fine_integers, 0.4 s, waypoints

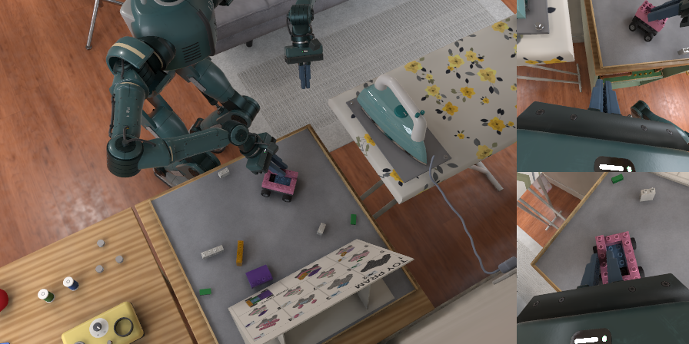R 526 -202 80, 64 19 -74, 27 -96 -1, 14. L 453 71 129, 42 -50 -75, -77 -63 -1, 3. Base. Camera 779 -800 1391, -21 38 -90, 86 51 1
52562,-20227,8006,-28109,-3860,-10781,1450,45305,7148,12861,24355,-11556,9149,300,0,0,0

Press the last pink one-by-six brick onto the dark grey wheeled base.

52574,-20233,7270,-28170,-3919,-10825,0,45204,7122,12805,24355,-11557,9152,650,-40,10,-1
